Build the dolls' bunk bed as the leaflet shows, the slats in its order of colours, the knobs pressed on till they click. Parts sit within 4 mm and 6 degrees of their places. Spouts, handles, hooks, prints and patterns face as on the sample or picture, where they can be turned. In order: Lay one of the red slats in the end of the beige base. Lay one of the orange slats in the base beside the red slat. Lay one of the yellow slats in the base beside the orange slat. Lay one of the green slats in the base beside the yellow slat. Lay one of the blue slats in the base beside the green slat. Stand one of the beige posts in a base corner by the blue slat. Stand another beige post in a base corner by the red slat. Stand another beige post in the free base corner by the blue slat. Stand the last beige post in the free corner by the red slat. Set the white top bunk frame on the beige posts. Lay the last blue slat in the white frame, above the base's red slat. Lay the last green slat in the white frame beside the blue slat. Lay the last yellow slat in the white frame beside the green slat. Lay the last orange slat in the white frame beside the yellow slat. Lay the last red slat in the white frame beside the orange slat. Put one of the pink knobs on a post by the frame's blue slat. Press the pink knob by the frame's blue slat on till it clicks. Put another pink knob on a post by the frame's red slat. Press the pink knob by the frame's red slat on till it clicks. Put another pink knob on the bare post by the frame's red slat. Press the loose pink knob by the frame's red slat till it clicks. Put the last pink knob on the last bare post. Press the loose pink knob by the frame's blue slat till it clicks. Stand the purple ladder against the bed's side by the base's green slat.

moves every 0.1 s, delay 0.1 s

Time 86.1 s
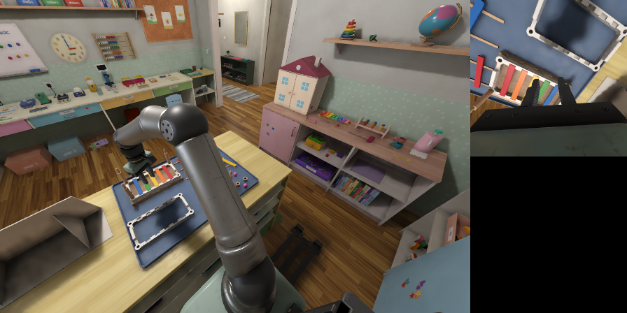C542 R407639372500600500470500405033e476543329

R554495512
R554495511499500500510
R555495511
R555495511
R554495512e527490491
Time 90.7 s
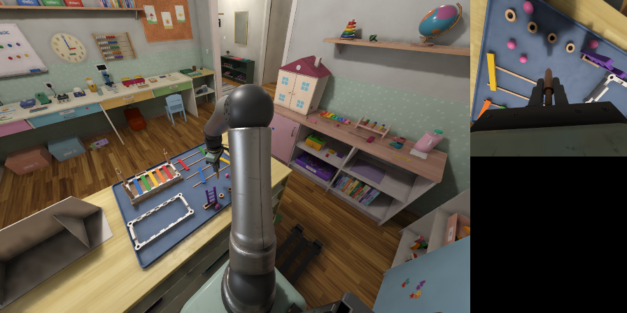C542 R477646394500600500470500405016e510534328

R447492510
R447493510
R448495510
R450496509
R451498509
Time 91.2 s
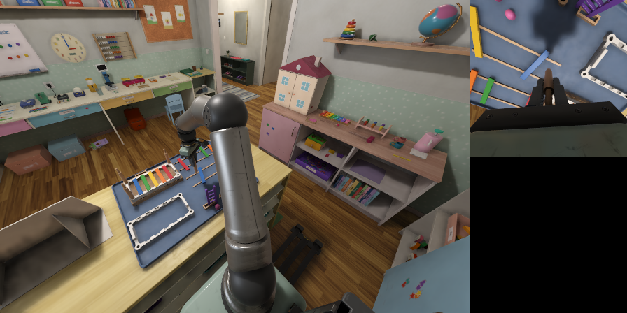C542 R448641400500600500470500405016e498540335

R454500508
R457503508
R463508507
R470513505
R484515503
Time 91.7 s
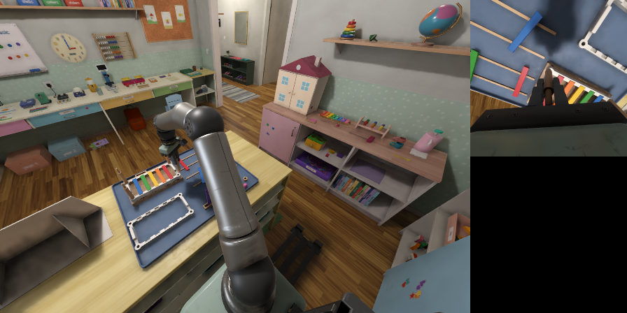C542 R425644404500600500470500405016e484551342

R495514501
R500508501
R500503500
hold
hold
R500500500
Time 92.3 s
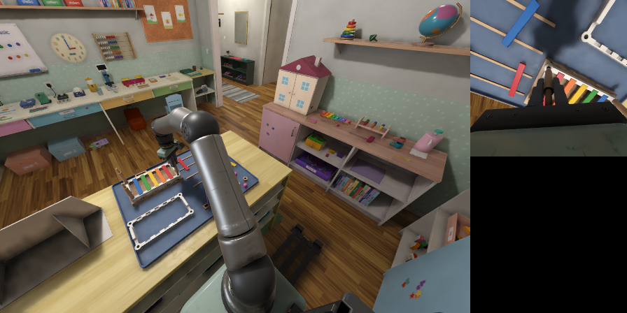C542 R422648404500600500470500405016e480555344

R500501499
R500503499
R500504500
R500505500
R500505500
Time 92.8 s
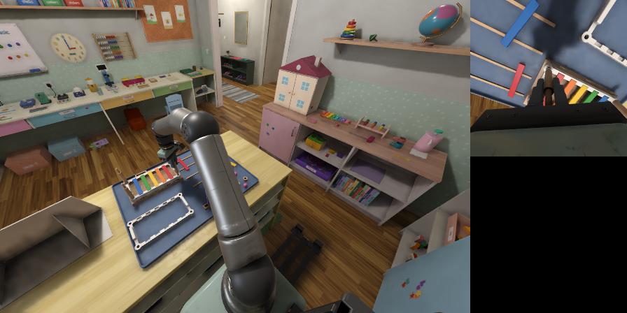C542 R422650404500600500470500405016e480555345

R500505500
R500505500
R500506500
R500506500
R500507500
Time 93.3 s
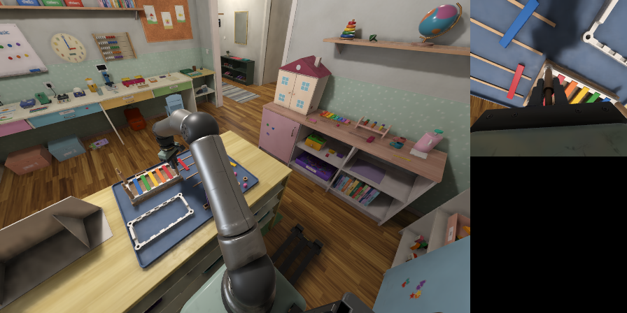C542 R422652404500600500470500405016e480556345

R500508500
R500508500
R500508500
R500508500
R500508500
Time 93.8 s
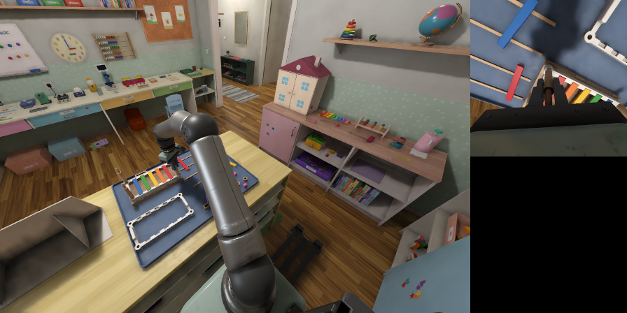C542 R422654404500600500470500405016e479557346

R500508500
hold
hold
R500501501
hold
hold
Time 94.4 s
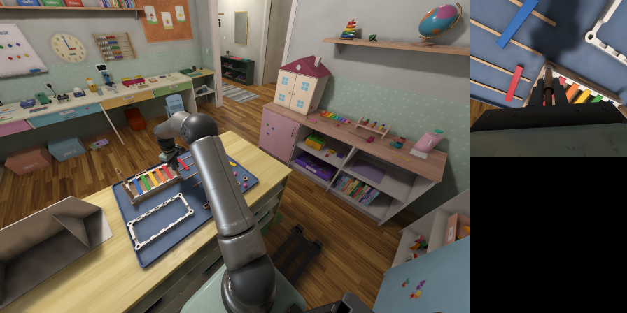C542 R422655404500600500470500405016e479557346

hold
R500500500
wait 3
R500500500500500500517
hold
hold
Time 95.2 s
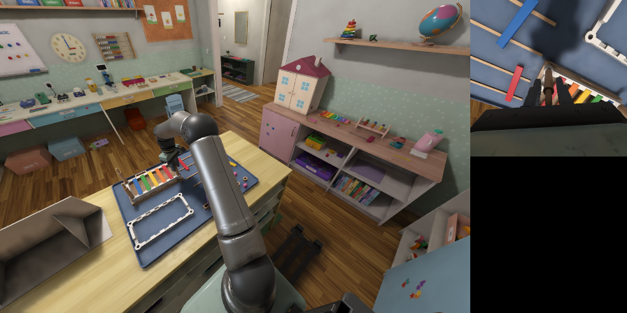C542 R422655404500600500470500405033e479557346

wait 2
R500497500
R500492499
R500477499
R500461498500499500500
R501454493500497500500
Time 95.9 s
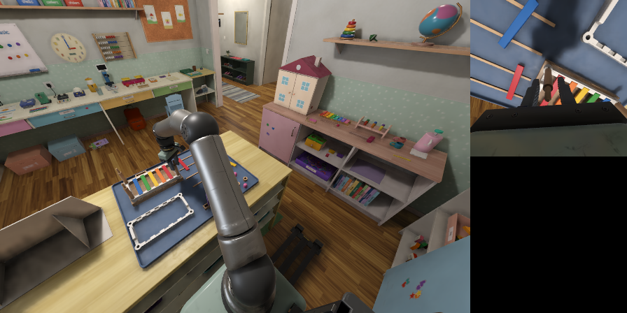C542 R422650404500600500470500405033e480555345

R501457486500494500500
R502473476500491500500
R503491467500487500500
R503505459500484500500
R504512454500482500506
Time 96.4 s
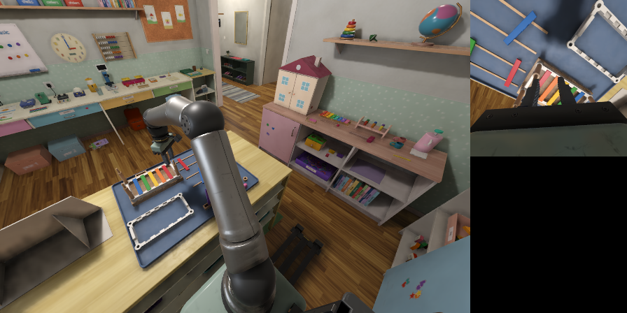C542 R423633394500600500484500401033e485544335

R504515452500481500500
R504516452500481500500
R504516452499481499500
R504515452499481499500
R503516452500481500500
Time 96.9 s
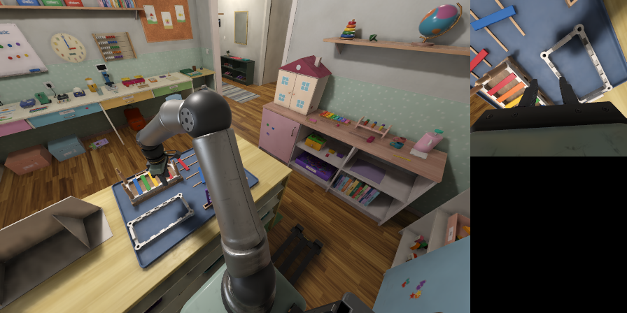C542 R425641368500600500519500402039e489535325

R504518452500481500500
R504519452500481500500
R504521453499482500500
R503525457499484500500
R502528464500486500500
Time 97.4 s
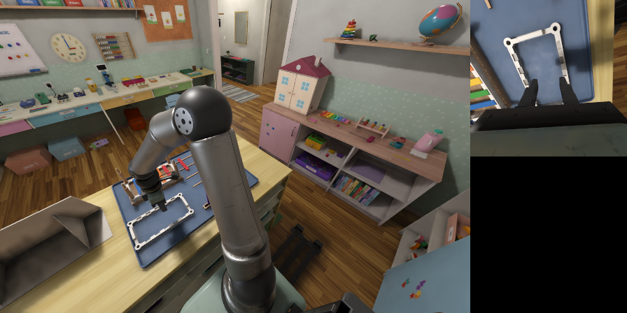C542 R427650344500600501550501413039e489531317

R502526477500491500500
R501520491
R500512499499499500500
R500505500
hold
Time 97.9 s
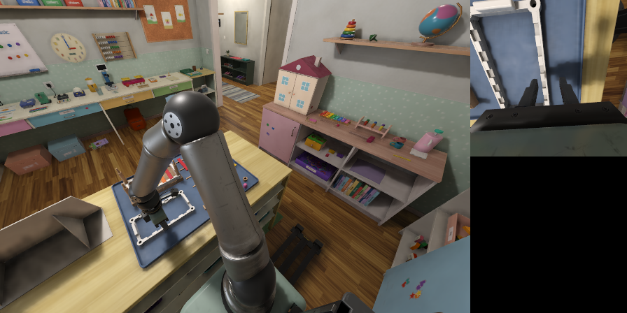C542 R428663331500600500564500423039e484534319

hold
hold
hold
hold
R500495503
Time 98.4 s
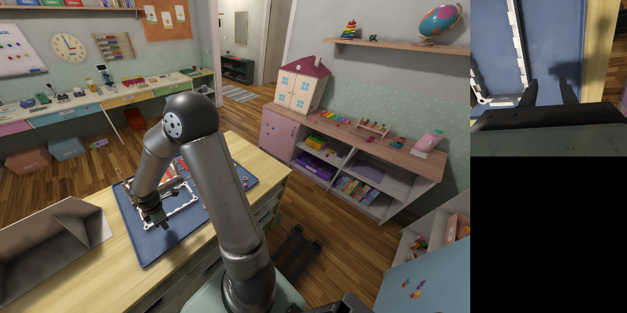C542 R428663331500600500564500424039e483534319

R499489508500501500500
R498487520501502500500e510500505
R498489530501502500500e509503511
R498498529500502500500e503506513
R498507521
